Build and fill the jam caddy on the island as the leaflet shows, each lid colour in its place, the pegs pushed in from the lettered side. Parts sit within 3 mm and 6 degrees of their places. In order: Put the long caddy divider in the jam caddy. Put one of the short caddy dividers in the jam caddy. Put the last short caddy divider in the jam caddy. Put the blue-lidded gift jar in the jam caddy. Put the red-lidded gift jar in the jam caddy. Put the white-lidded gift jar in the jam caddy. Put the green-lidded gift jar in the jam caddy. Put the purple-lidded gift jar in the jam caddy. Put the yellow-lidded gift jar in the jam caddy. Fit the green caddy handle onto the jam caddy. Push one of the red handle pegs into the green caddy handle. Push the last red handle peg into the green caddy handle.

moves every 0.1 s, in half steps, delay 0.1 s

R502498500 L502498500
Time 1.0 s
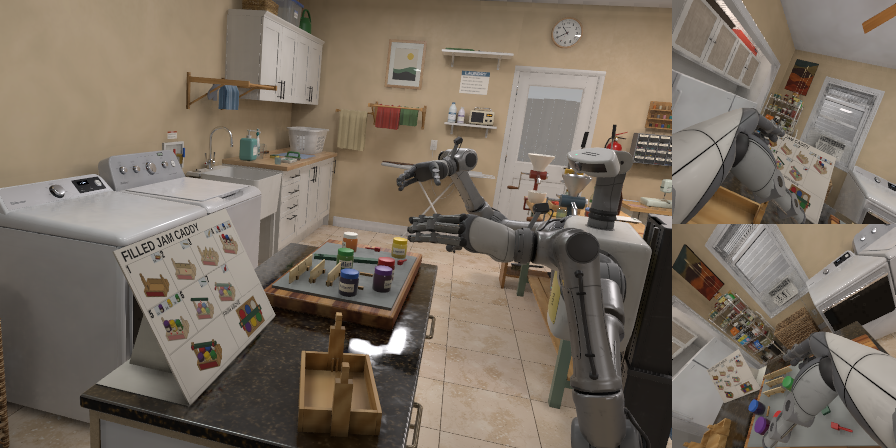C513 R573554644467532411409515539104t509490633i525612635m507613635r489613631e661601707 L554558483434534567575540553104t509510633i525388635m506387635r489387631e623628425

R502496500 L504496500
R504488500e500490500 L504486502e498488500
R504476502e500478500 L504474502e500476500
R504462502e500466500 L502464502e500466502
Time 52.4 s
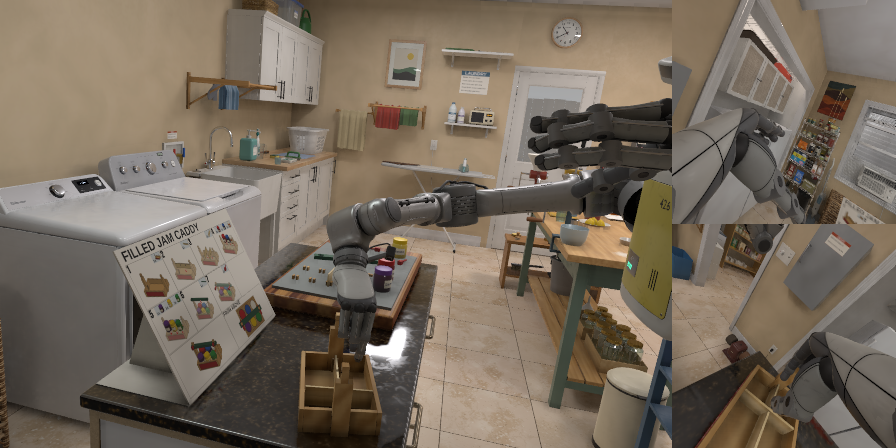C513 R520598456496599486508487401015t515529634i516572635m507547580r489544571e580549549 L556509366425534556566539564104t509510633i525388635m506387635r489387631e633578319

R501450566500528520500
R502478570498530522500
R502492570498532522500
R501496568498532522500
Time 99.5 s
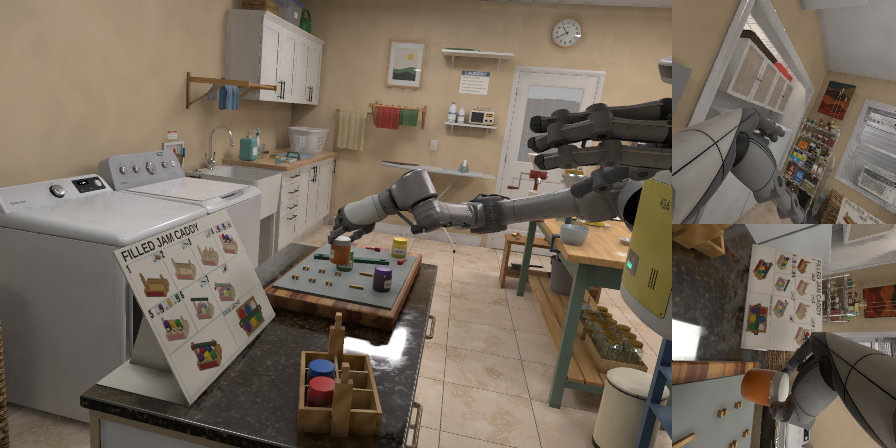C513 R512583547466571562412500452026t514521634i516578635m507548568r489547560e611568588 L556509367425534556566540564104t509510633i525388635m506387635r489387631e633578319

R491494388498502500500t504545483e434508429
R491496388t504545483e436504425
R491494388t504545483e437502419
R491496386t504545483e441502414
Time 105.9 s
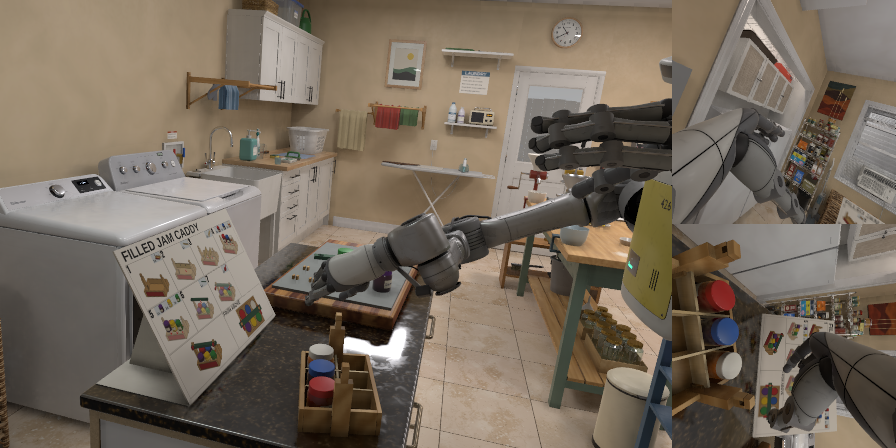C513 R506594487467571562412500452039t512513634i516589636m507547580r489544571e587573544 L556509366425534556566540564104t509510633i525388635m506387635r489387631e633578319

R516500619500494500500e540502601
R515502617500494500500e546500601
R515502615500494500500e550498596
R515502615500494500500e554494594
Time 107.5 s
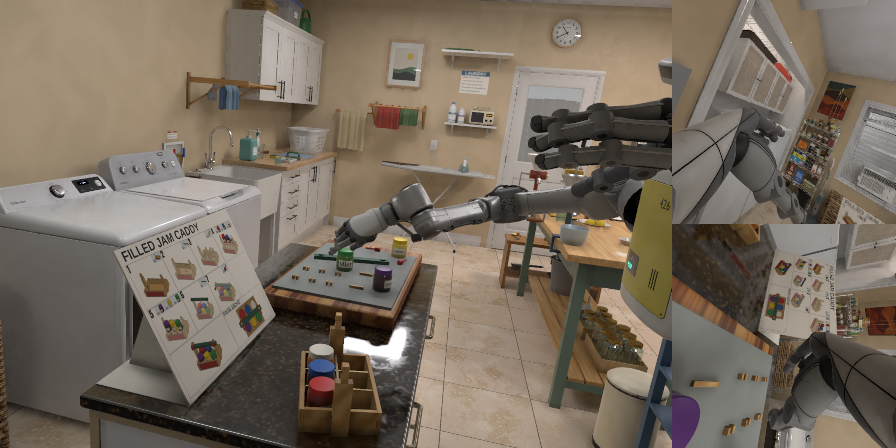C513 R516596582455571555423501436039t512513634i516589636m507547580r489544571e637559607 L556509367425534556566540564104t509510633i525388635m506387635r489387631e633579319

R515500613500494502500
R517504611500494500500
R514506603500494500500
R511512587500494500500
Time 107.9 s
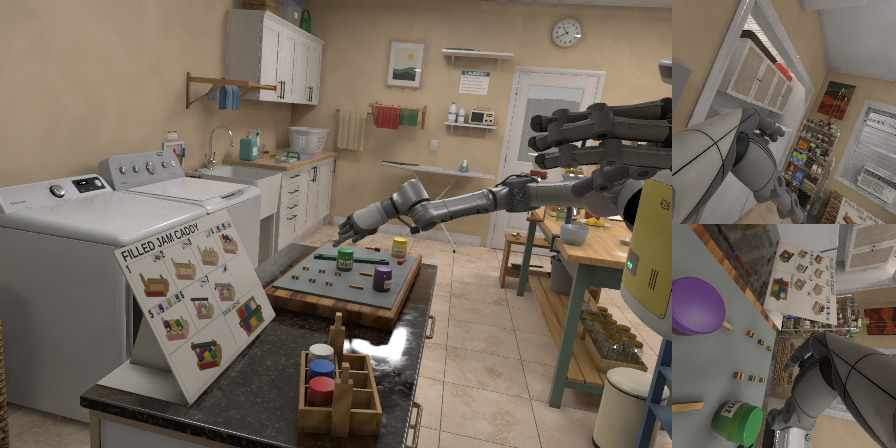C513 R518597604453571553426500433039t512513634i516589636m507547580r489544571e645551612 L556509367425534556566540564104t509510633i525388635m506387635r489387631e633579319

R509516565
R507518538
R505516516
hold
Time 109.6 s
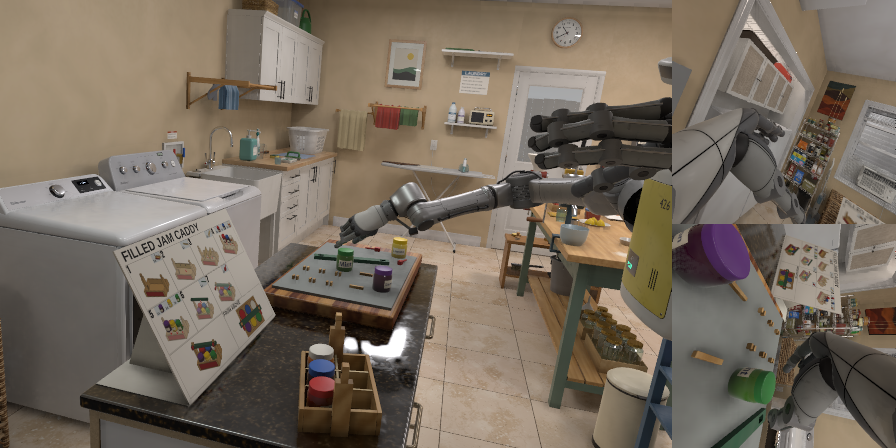C513 R519604613452571552427500432039t512513634i516588636m507547580r489544571e647551612 L556509367425534556566540564104t509510633i525388635m506387635r489387631e633579319

R500524500i500495500
R502514500t500502500i500495500
Rt500502500i500495500
Rt500502500i500495500
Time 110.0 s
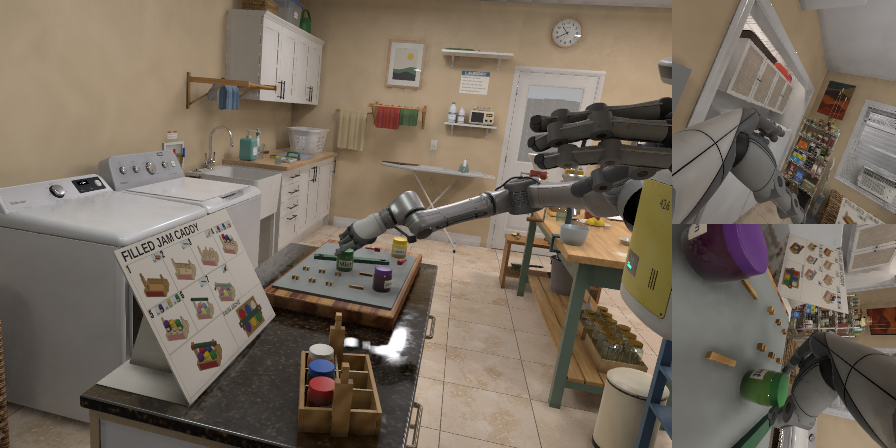C513 R519608613452571552427500432032t513516634i516581636m507547580r489544571e647554611 L556509367425534556566540564104t509510633i525388635m506387635r489387631e633579319

Rt500503500i500495500
Rt500503501i500494500
Rt500504501i500499500
Rt500508499i501490498
Rt502527494i504473492m500500497r500500498
R502496500t504542485i507458482r500500497
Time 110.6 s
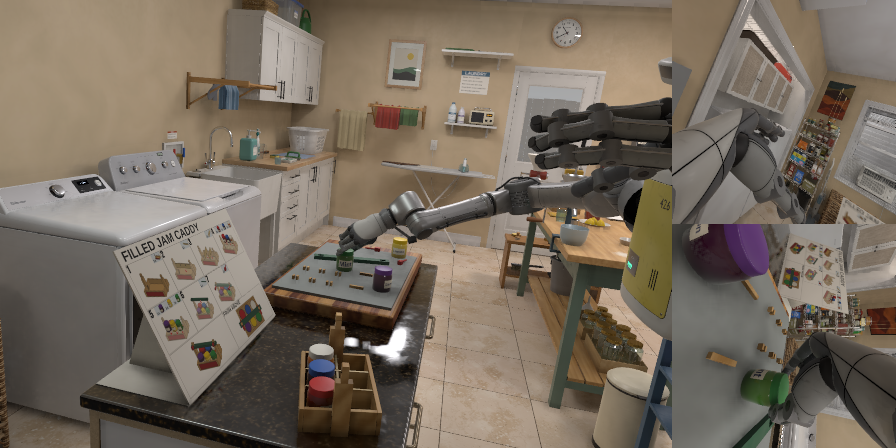C513 R519608613452571552427500432027t513519634i516578635m507547579r489544571e646554611 L556509367425534556566540564104t509510633i525388635m506387635r489387631e633579319

R502480500t505546483i507455479m500500496r500500497
R502460500t505547482i508453478m500500497r500500497
R502432494500498502500t505546482m500500497r500500497e497450508
R505414482500496500500t505545483m500500497r500500497
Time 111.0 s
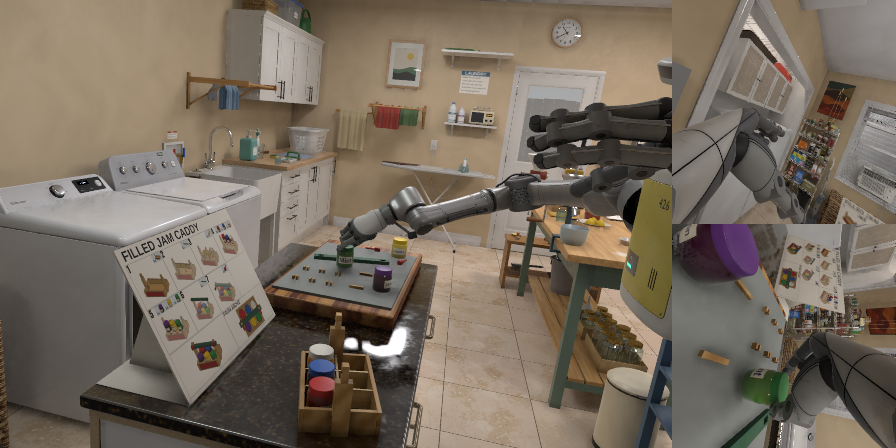C513 R519601613451570552427500432025t514522634i516579635m507547575r489544567e647549612 L556509367425534556566540564104t509510633i525388635m506387635r489387631e633579319

R505410457500492500500t504544483i508451477m500500497r500500497
R504422429498490500500t505543483m500500497r500501497
R504446405498486500500t504543483m500500497r500501497
R505470393500482500500t504543483m500500497
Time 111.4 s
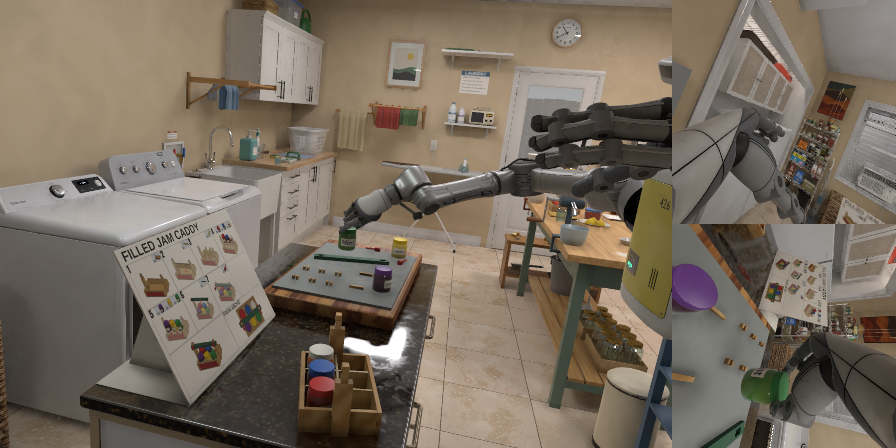C513 R520586600448571548432500427025t514522634i517579635m507548571r489544563e647540613 L556509367425534556566540564104t509510633i525388635m506387635r489387631e633579319

R505488387500482500500t504543483m500501497r500501498
R505494383498482500500t504543483
R505494383498480500500t504543483r500501499
R505494385500480500500t504543483r500501499
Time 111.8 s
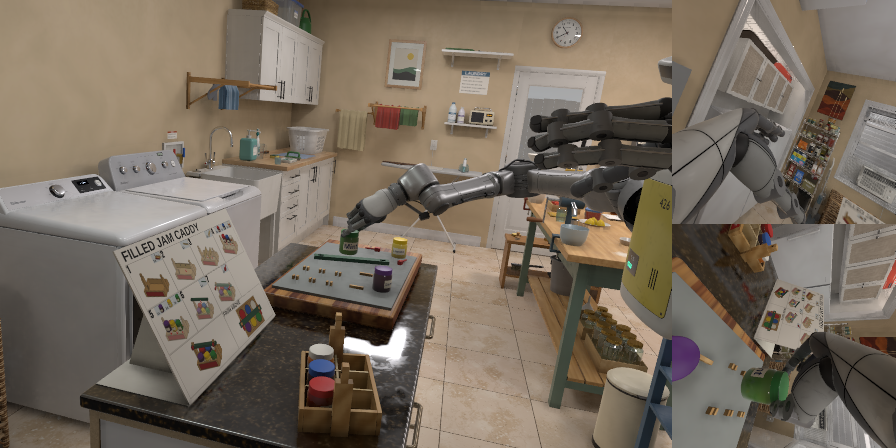C513 R520584576442571541442500418025t514523634i517579635m507548568r489545561e642543612 L556509367425534556566540564104t509510633i525388635m506387635r489387631e633579319

R505496385500482498500t504543483
R505496385500482498500t504543483
R505494385498480500500t504543483
R507494385498480500500t504543483
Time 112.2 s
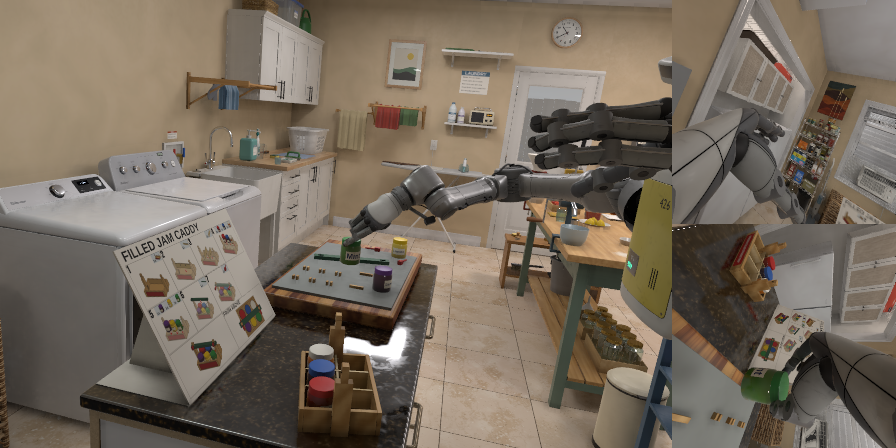C513 R520584552438571533453500412025t514523634i517579635m507548568r489546560e634546608 L556509367425534556566540564104t509510633i525388635m506387635r489387631e633578319

R507494385498482500500t504543483
R505494385500482500500t504543483
R505496385500480500500t504543483
R505494385500480500500t504543483
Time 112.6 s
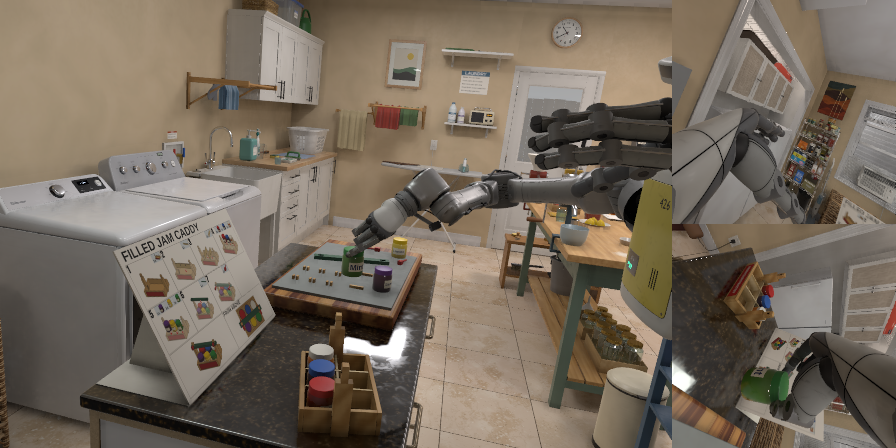C513 R520583528434571524466500406025t514523634i517579635m507548568r489546560e622551602 L556509367425534556566540564104t509510633i525388635m506387635r489387631e633578319

R505494387498482500500t504543483
R505494387498482500500t504543483e438508453
R507494389498480500500t504543483
R507494387500480500500t504543483
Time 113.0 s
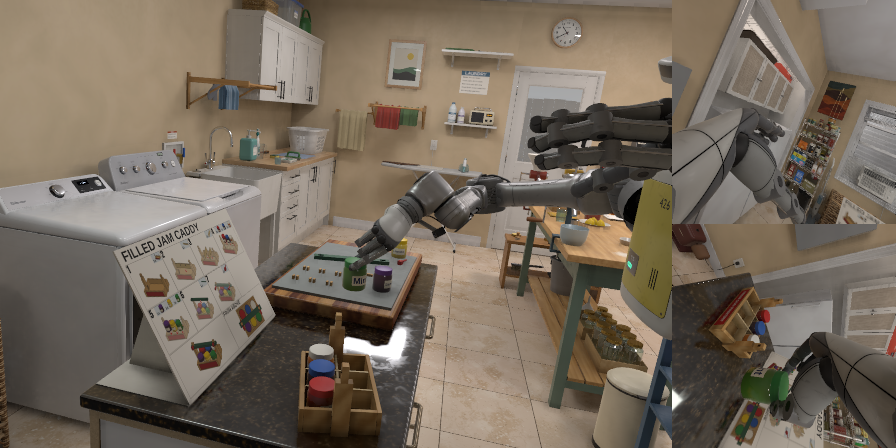C513 R521583504431571515478500402025t514523634i517579635m507548568r489546560e610553592 L556509367425534556566540564104t509510633i525388635m506387635r489387631e634578319

R505496387500482500500t504543483
R505502391500482500500t504543483
R504522405498484500500t504543483
R506546427498486500500t504543483
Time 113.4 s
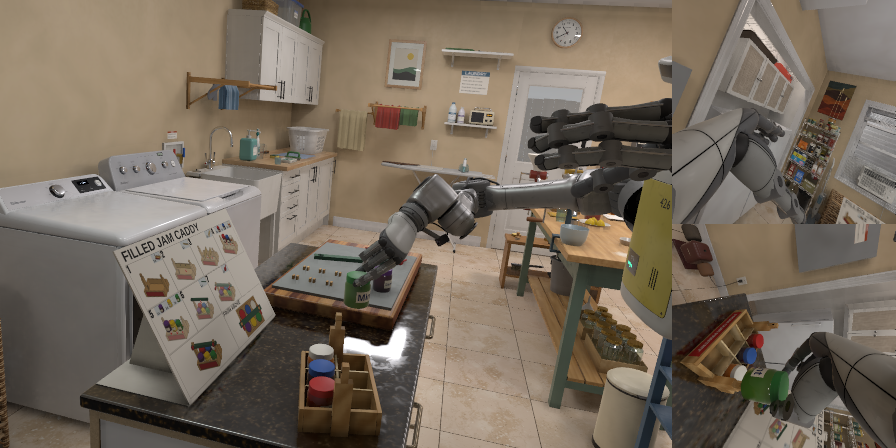C513 R521584481430571507490500400025t514523634i517580635m507548568r489546560e598556579 L556509366425534556566539564104t509510633i525388635m506387635r489387631e634578319

R507566457t504543483
R505576482t504543483
R504578496t504543483
R504570502t504543483
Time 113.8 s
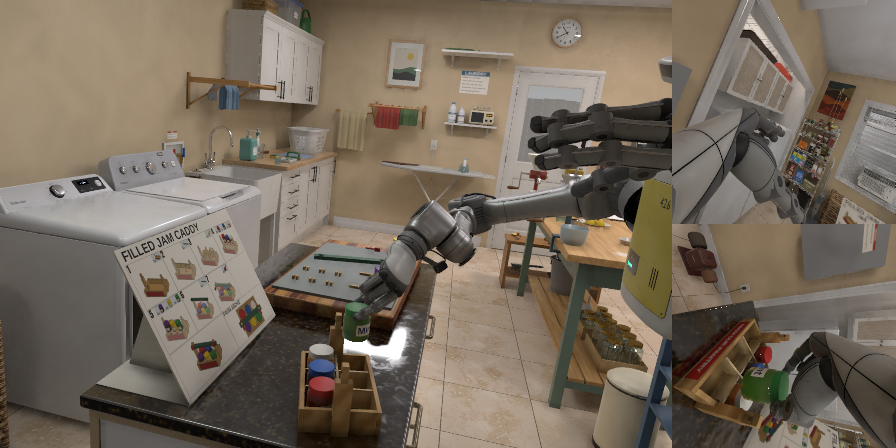C513 R521599475430572504494500400025t514523634i517580635m507548568r489546560e599567574 L556509367425534556566540564104t509510633i525388635m506387635r489387631e633578319

R504552502t504543483
R504532502t504543483
R502514502t504543483
R504504502500498500500t504543483
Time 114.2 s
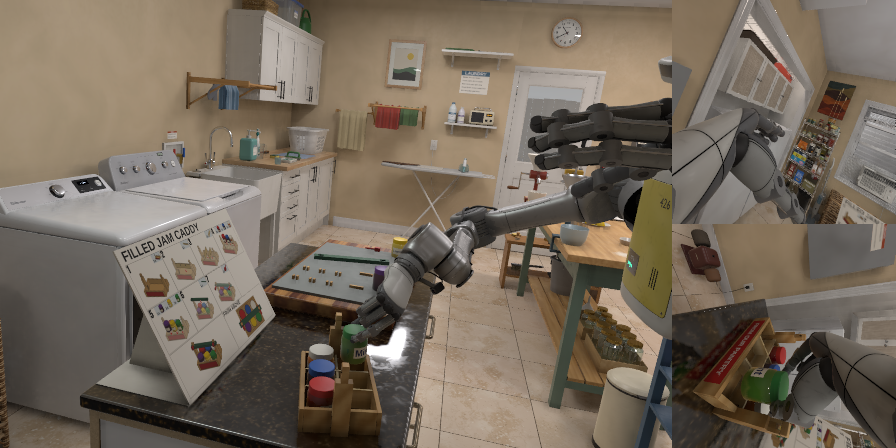C513 R521608475430572504494500400025t514523634i517580635m507548568r489546560e601573573 L556509367425534556566540564104t509510633i525388635m506387635r489387631e633578319

Rt504543483
Rt504543483
Rt504543483
R502496502t504543483
Rt504543483
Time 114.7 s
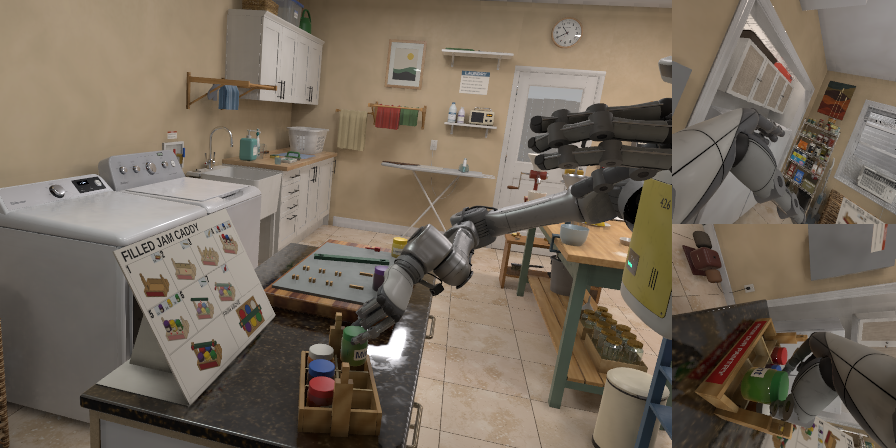C513 R521608475430572504494500400025t514523634i517580635m507548568r489546560e601573573 L556509367425534556566540564104t509510633i525388635m506387635r489387631e633578319

Rt504543483
R504496504t504543483
Rt504543483
Rt504543483
Rt504543483
Rt504543483
Rt504543483
R502504504t504543483
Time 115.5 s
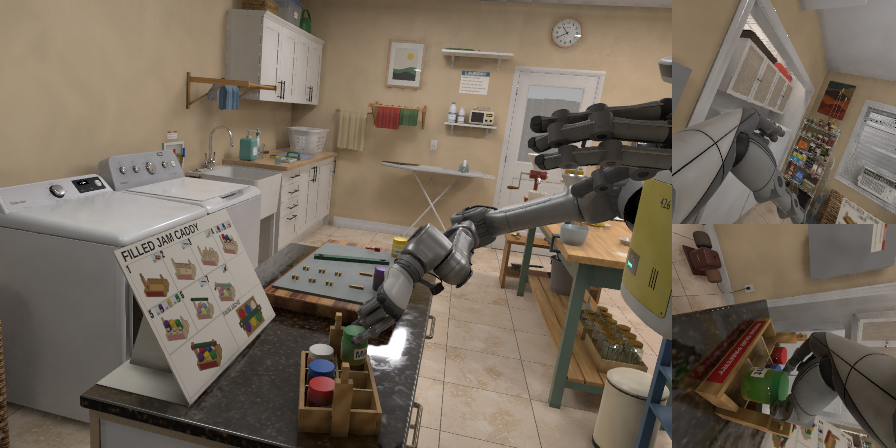C513 R521608475430572504494500400025t514523634i517580635m507548568r489546560e601572573 L556509367425534556566540564104t509510633i525388635m506387635r489387631e633578319

R503518508t504543483
R503532508t504543483
R502542504t504543483
R502542502t504543483
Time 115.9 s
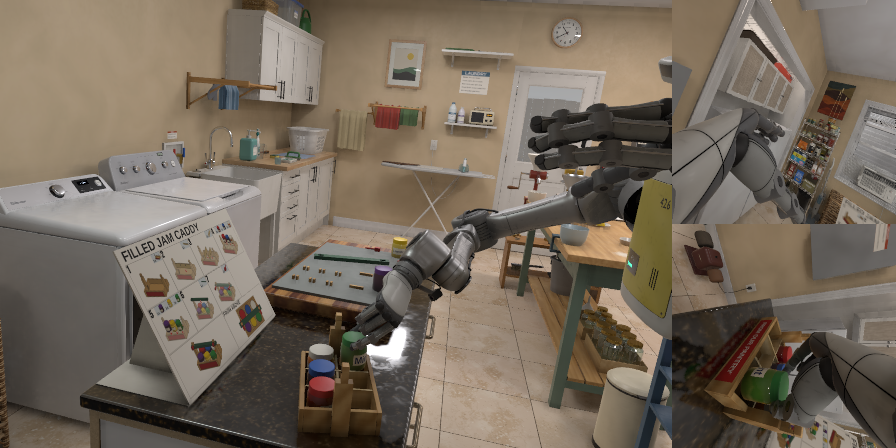C513 R521614476430572504494500400025t514523634i517580635m507548568r489546560e603576573 L556509367425534556566540564104t509510633i525388635m506387635r489387631e633578319

R504536500t504543483
R504522502t504543483
R504508502500500502500t504543483
Rt503543483
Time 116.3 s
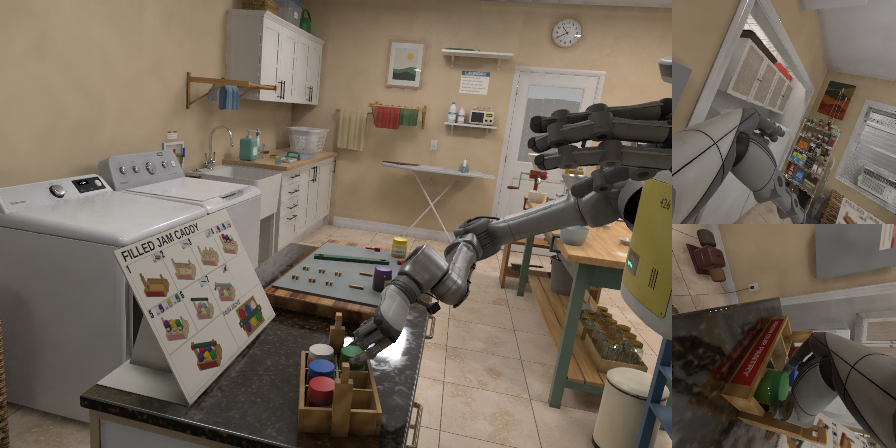C513 R521619476430571504494500400025t514523634i517580635m507548568r489546560e605580572 L556509367425534556566540564104t509510633i525388635m506387635r489387631e633578319

Rt503543483
Rt503543483
R502500502t501523494i503472492
Rt500501500i500499500
Rt500499500i500501500
Ri500501500
Ri500501500
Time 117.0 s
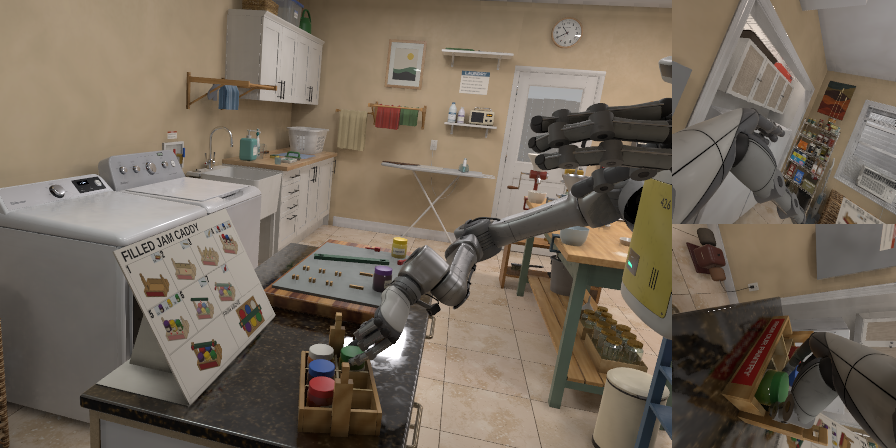C513 R521619476430571504494500400029t514520634i517581635m507548568r489546560e605580572 L556509367425534556566540564104t509510633i525388635m506387635r489387631e633578319

Rt500501500i500501500
Rt499497500i500505500m500500501r500500501
Rt498491500i500509500m500499506r500498505
Rt498490500i500509500m500498508r500499506
Rt499495500i500505500m500498508r500499506
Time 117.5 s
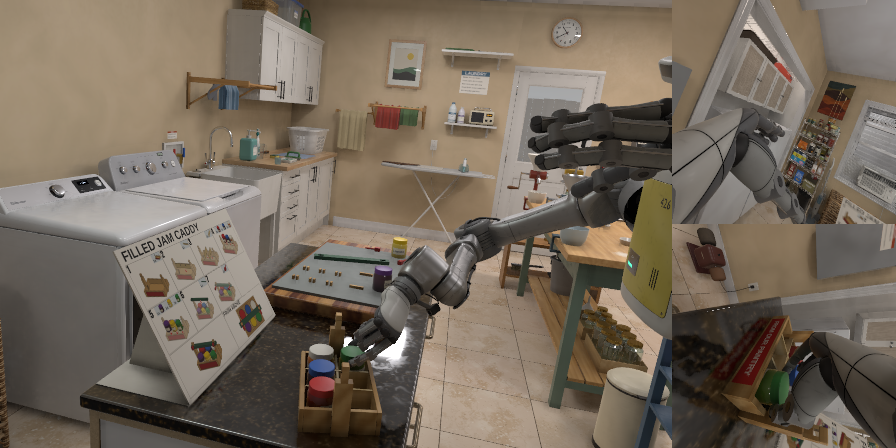C513 R521620476430571504494500400040t512513634i516590636m507547573r489545564e605580572 L556509367425534556566540564104t509510633i525388635m506387635r489387631e633578319

Ri499500500m499500506r500499506
R502484502i500498500m499501504r500499505
R502466502t500501500
R502440502m500500502
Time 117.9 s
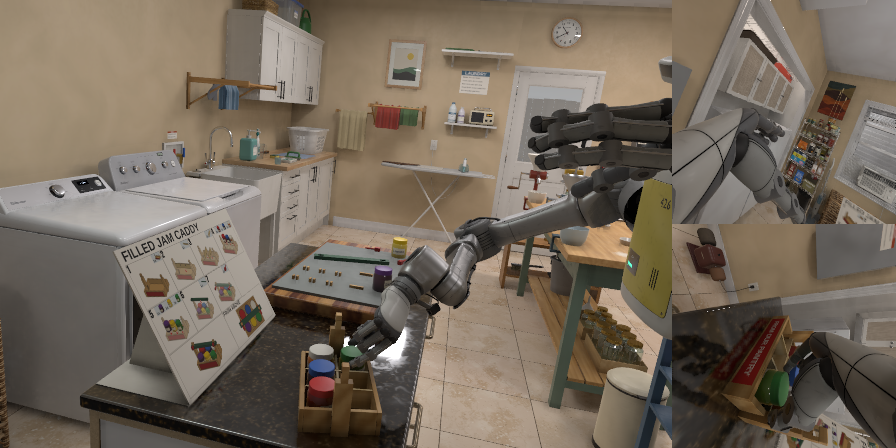C513 R521617476430571504494500400041t512512634i516590636m506547579r489544571e604578572 L556509367425534556566540564104t509510633i525388635m506387635r489387631e633578319

R504422504
R507408517500502500500
R511406537500504500500
R517428567500506500500
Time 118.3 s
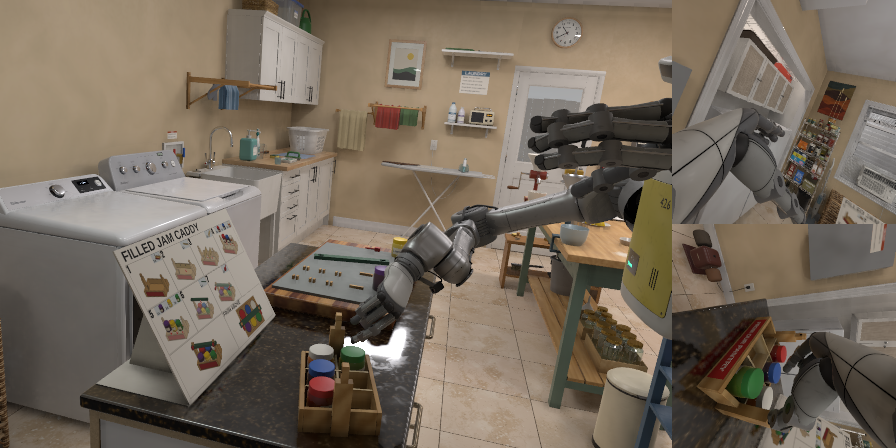C513 R522602478430571505494500400040t512512634i516589636m506547580r489544571e602567578 L556509367425534556566539564104t509510633i525388635m506387635r489387631e633578319

R523458590500510500500
R528484604500510498500
R529496608500510500500
R527502610500510500500
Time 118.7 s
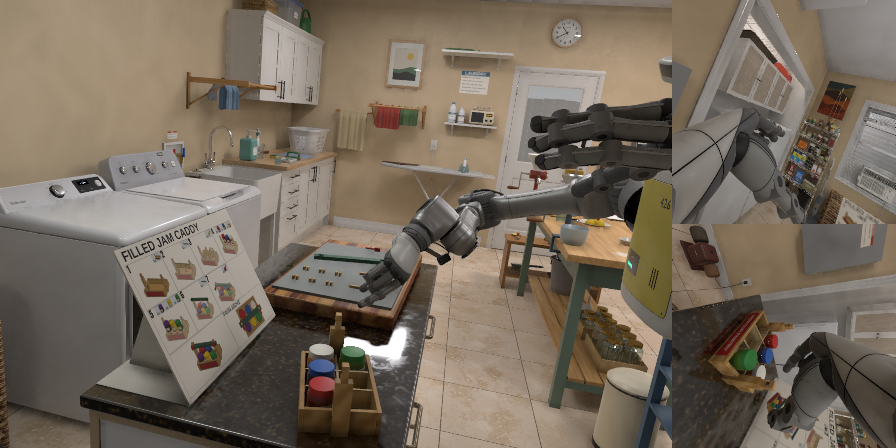C513 R526594496430571509488500401040t512512634i516589636m506547580r489544571e613561592 L556509367425534556566540564104t509510633i525388635m506387635r489387631e633578319

R527506610500512500500
R527504610500512500500
R529504608500512500500
R529504608500512500500
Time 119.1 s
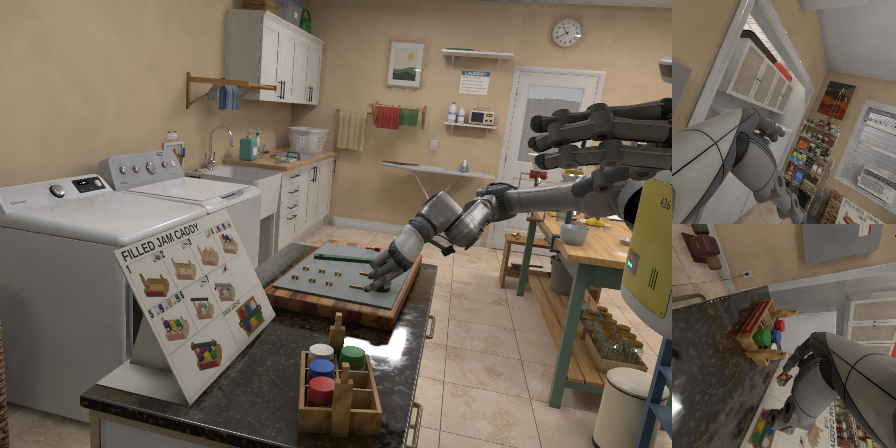C513 R531595519431571514480500402040t512512634i516589636m506547580r489544571e629557604 L556509367425534556566540564104t509510633i525388635m506387635r489387631e634579319

R527502608500510500500
R527502610502510500500
R527502610502512500500
R527504608500512500500
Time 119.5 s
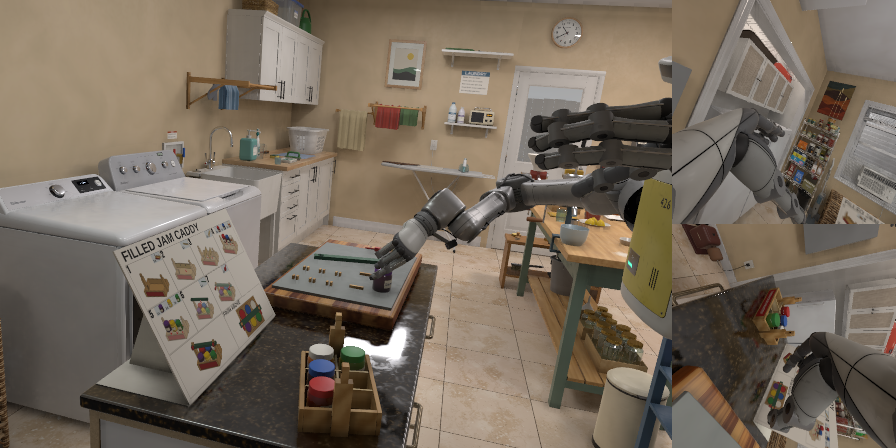C513 R537596541432571519473500404040t512512634i516589636m506547580r489544571e645549612 L556509367425534556566540564104t509510633i525388635m506387635r489387631e634579319

R527504608500510500500
R527504606500510500500
R526506600500510500500
R523510586502510500500
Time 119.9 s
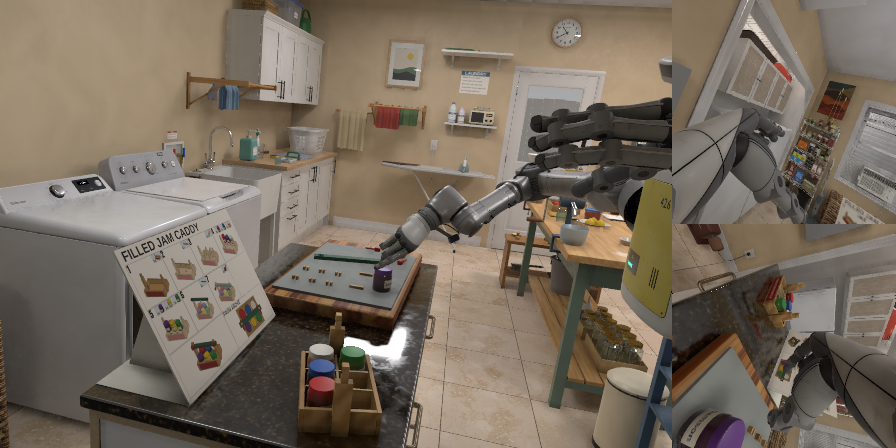C513 R542597563434571524466499406040t512512634i516589636m506547580r489544571e659540616 L556509367425534556566540564104t509510633i525388635m506387635r489387631e634579319

R520516569502508500500
R512520543
R506520520500502500500
R502512506
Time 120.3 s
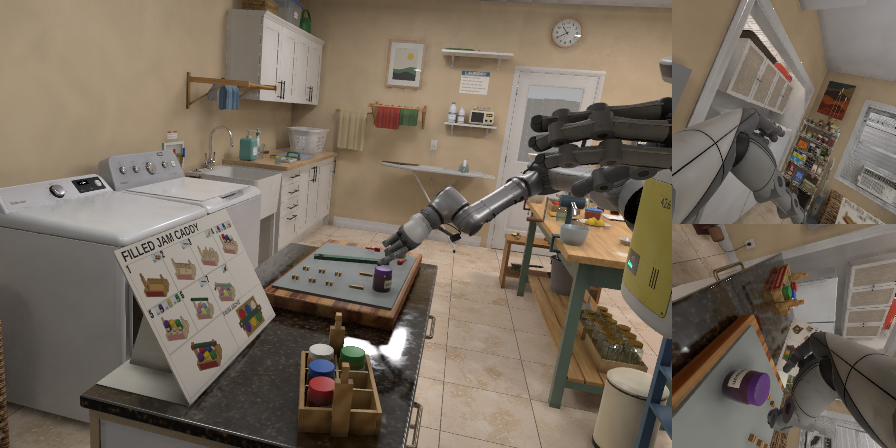C513 R545600576435571527462500408040t512512634i516589636m506547580r489544571e664538616 L556509367425534556566540564104t509510633i525388635m506387635r489387631e633579319

hold
hold
hold
hold
hold
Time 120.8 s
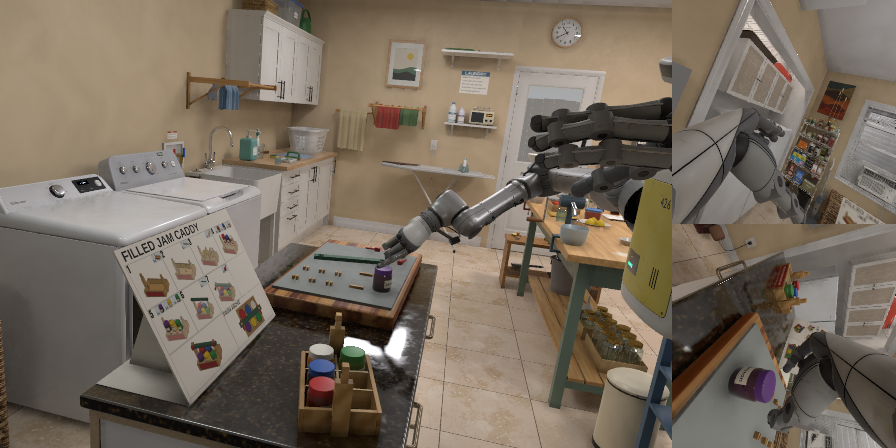C513 R545602576435571527461500408040t512512634i516589636m506547580r489544571e664539616 L556509367425534556566540564104t509510633i525388635m506387635r489387631e633579319

R502498498
hold
R502500498
hold
hold
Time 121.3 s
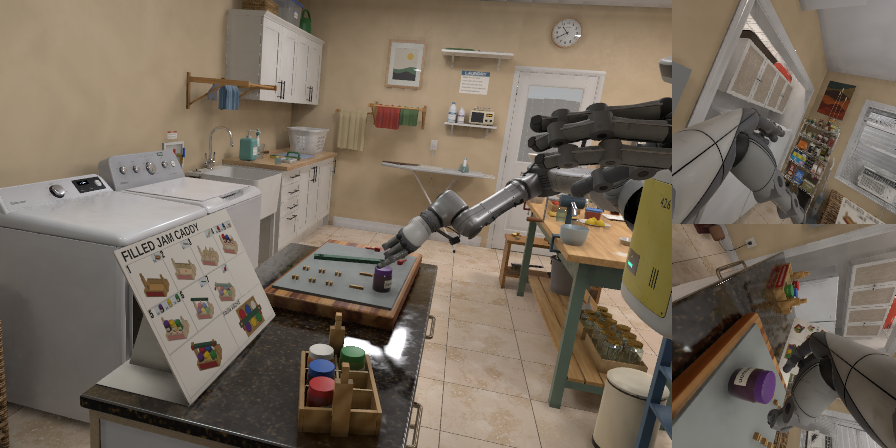C513 R545602576435571527461500408040t512512634i516589636m506547580r489544571e664539616 L556509367425534556566540564104t509510633i525388635m506387635r489387631e633579319

R502512500t500499500i500499500
R502526500t501503500i500495500
R502530500
R504524500i500495500
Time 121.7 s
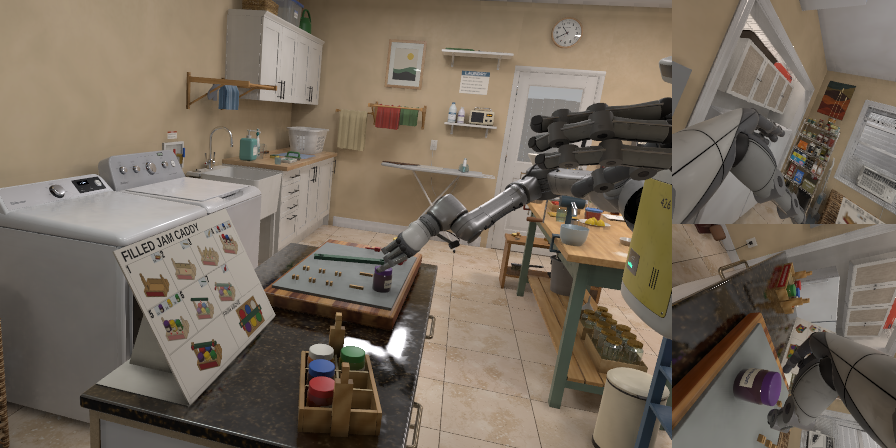C513 R545606576435571527461500408036t513514634i516586636m506547580r489544571e663542616 L556509367425534556566540564104t509510633i525388635m506387635r489387631e633579319

R504514500t500502500i500495500
Rt500502500i500495500
R502498500i500495500
Rt501503500i500495500
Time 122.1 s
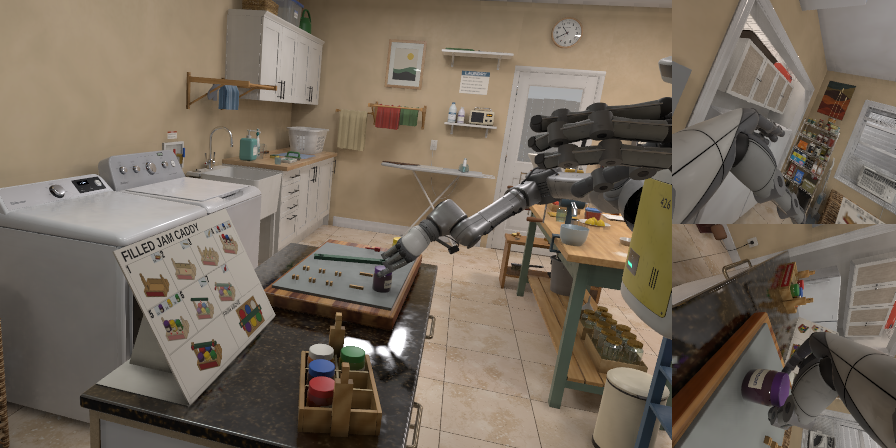C513 R545608576435571527461500408031t513516634i517580636m506547580r489544571e664544616 L556509367425534556566540564104t509510633i525388635m506387635r489387631e633579319

Rt501503500i500495500
Rt501504500i500499500
Rt500507499i500491498
Rt502525495i503474492m500500497r500500498
R502496500t504541487i506459483r500500497
R502482498t505546483i507455479m500500496r500500497
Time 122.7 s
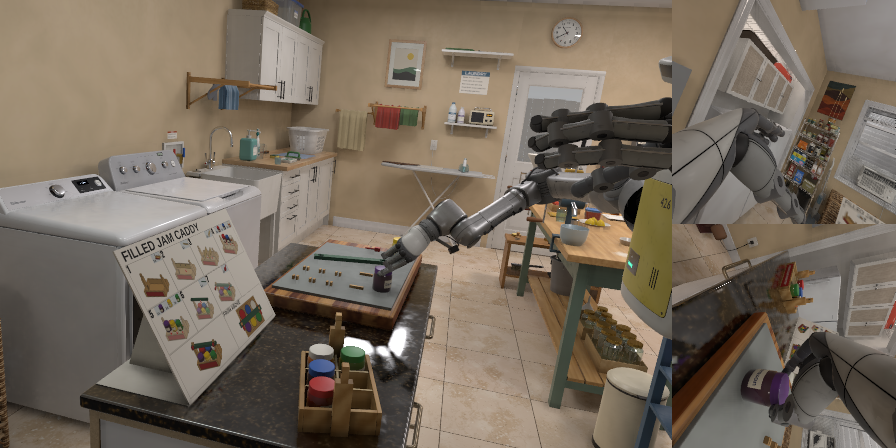C513 R545608576435571527461500408027t513519634i517576635m507547578r489544569e663544616 L556509367425534556566540564104t509510633i525388635m506387635r489387631e633579319

R501464492t505547482i507455479m500500497r500500497
R498448470500496500500t505547482m500500497r500500497
R493444444500490500500t505545483m500500497r500500497
R489452419500486500500t505544483m500500497r500500497
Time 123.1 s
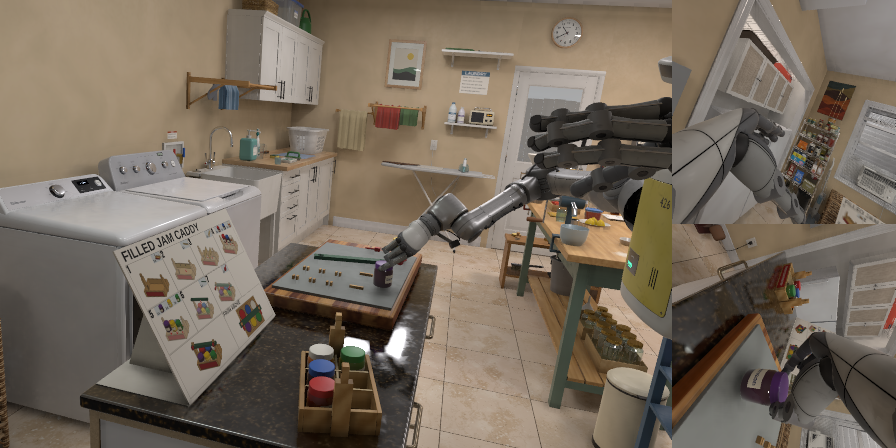C513 R544601572434571526463500407025t514522634i518578635m507547575r489544566e661539616 L556509367425534556566540564104t509510633i525388635m506387635r489387631e633579319

R486466401500482500500t505544483i507452478m500500497r500501497
R485478393500482500500t505544483m500500497r500501497
R483482391500482500500t505544483m500500497
R485484391498480500500t505544483m500500497r500501498
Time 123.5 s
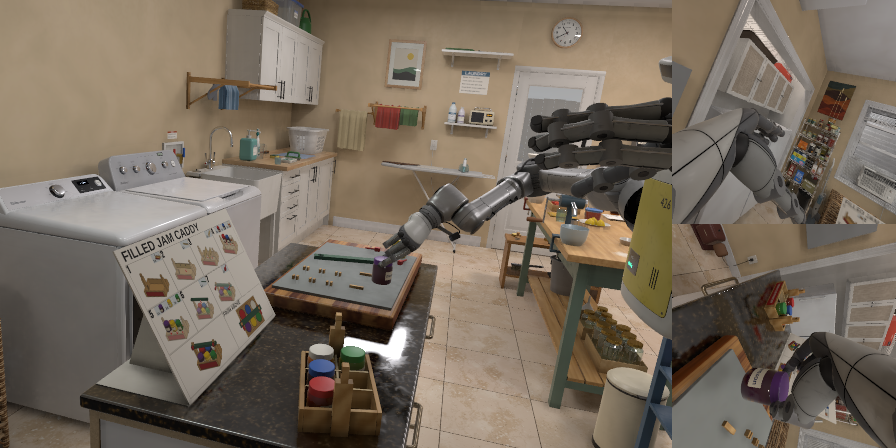C513 R541595552432571519474500403025t514522634i516578635m507547571r489545562e650542614 L556509367425534556566540564104t509510633i525388635m506387635r489387631e633579319

R485482391498480500500t504544483m500501498
R485484391500480500500t504544483m500501498r500501499
R485484389500482500500t504544483m500501499
R485484391498482500500t504544483e417510463
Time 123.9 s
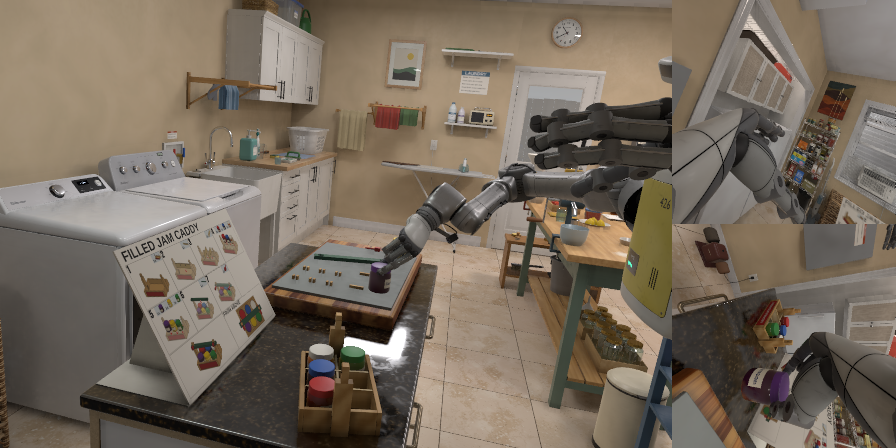C513 R537592529430571509488500401025t514522634i516578635m507548568r489546561e634546608 L556509367425534556566540564104t509510633i525388635m506387635r489387631e634578319

R485484391498480500500t504544483
R483482393500480500500t504544483
R485482391500480500500t504544483
R485484391498482500500t504544483
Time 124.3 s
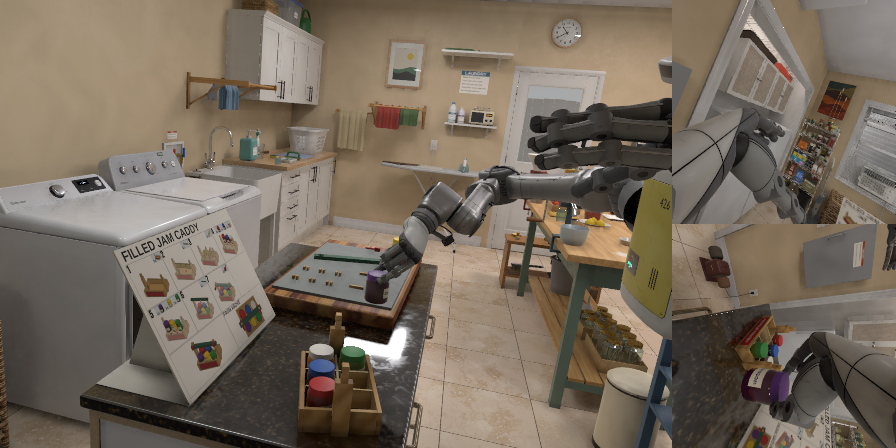C513 R532589503430571498503500400026t514522634i516578635m507548568r489546561e617547599 L556509367425534556566540564104t509510633i525388635m506387635r489387631e633578319

R485484393498482500500t503544483
R485482393498482500500t503544483
R485482395500480500500t503544483
R485484393500480500500t503544483
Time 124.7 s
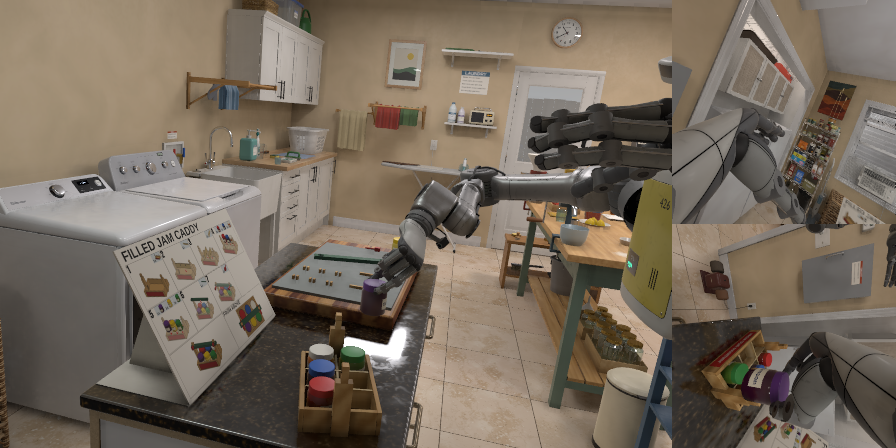C513 R529586480431572489516500401026t514521634i516578635m507548568r489546561e601546586 L556509367425534556566539564104t509510633i525388635m506387635r489387631e633578319

R485482393500482500500t503544483
R485486395498482500500t503544483
R486494397498482500500t503544483
R487514409498484500500t503544483
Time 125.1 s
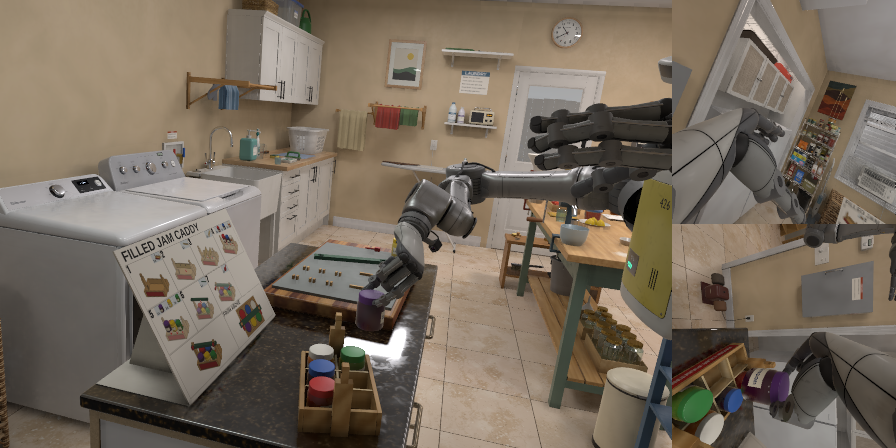C513 R525584457433572480528500404026t514522634i516578635m507548568r489546561e588542569 L556509367425534556566539564104t509510633i525388635m506387635r489387631e633578319

R490538423498486500500t503544483
R494562450498490502500t503544483
R498574474500494502500t503544483
R502576494t502544483i508452478
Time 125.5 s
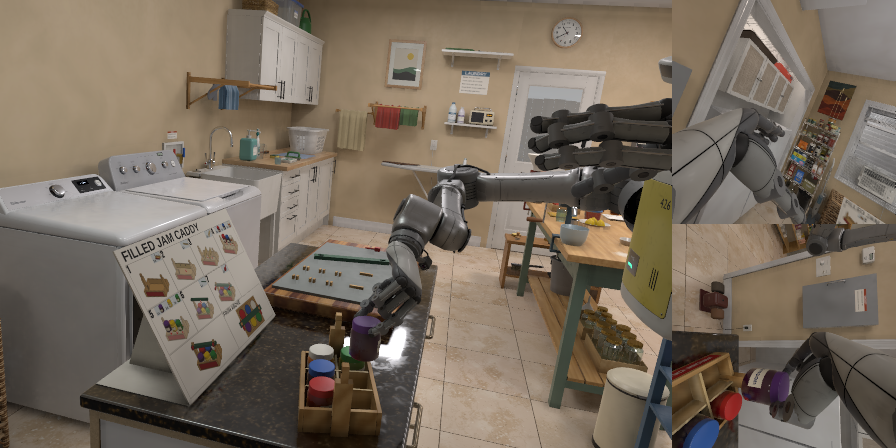C513 R523594445435572475535500406026t514522634i516578635m507548568r489546561e584548558 L556509366425534556566539564104t509510633i525388635m506387635r489387631e633578319

R504568500t502544483
R504550504t502544483
R504530502t502544483
R504512500t502544483
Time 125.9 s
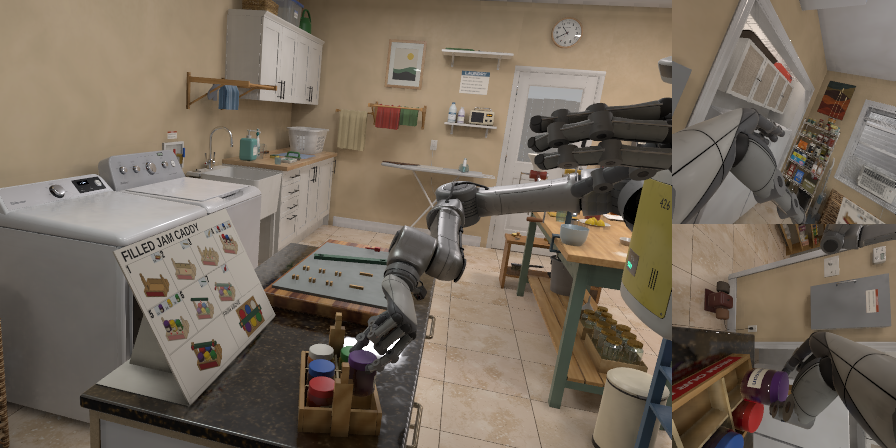C513 R523606444435572475536500407026t514522634i517578635m507548568r489546561e585556557 L556509367425534556566540564104t509510633i525388635m506387635r489387631e633578319

Rt502544483
Rt502544483
Rt502544483
Rt502544483
Rt502544483
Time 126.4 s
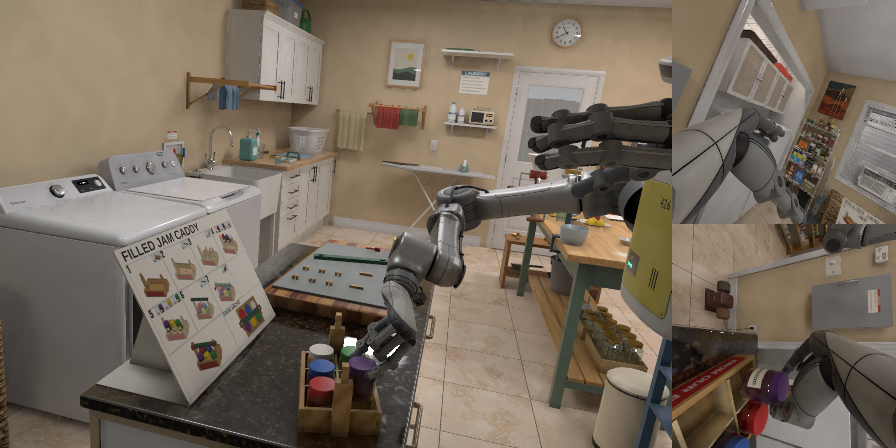C513 R523608444435572475536500407026t514522634i517578635m507548568r489546561e585557557 L556509367425534556566540564104t509510633i525388635m506387635r489387631e633578319

Rt502544483
Rt502544483
R504496504t502544483
Rt502544483
R504496504t502544483
Rt502544483
Rt502544483
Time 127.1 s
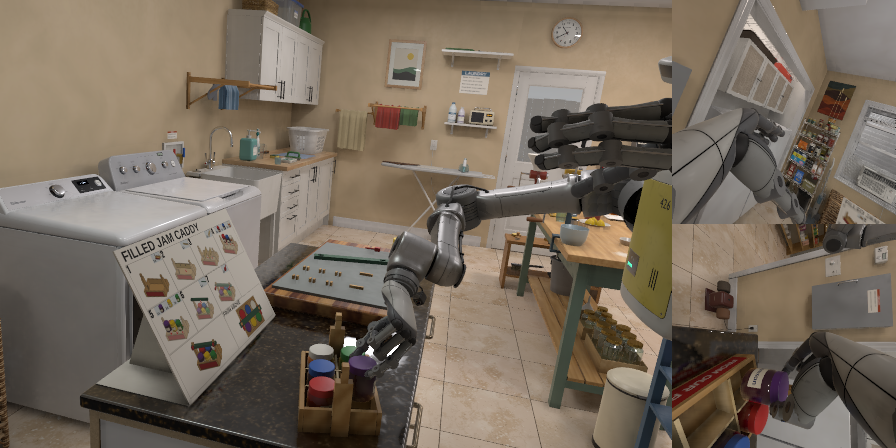C513 R523608445435572475536500407026t514522634i517578635m507548568r489546561e585557557 L556509367425534556566540564104t509510633i525388635m506387635r489387631e633578319

Rt502544483
R502504502t502544483
R502518504t502544483
R502534504t502544483
R502542504t502544483
R502540502t502544483
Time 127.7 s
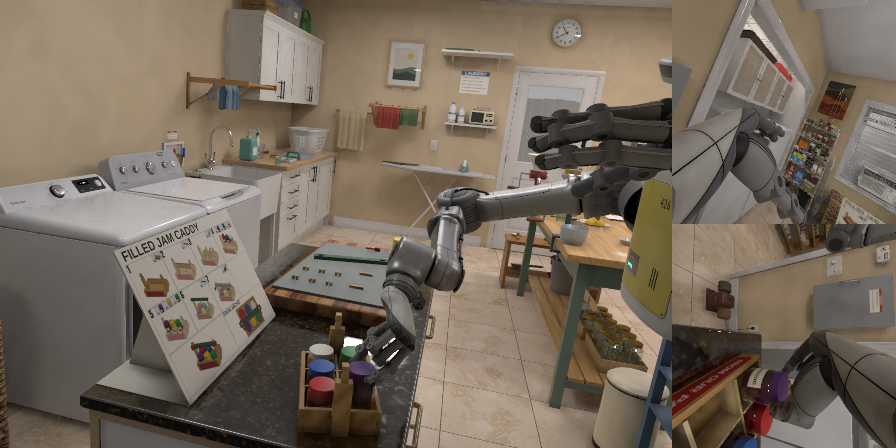C513 R523613445435572475536500407026t514522634i517578635m507548568r489546561e586561556 L556509367425534556566540564104t509510633i525388635m506387635r489387631e633578319

R504532500t502544483
R504520500t502544483
Rt502544483
Rt502544483
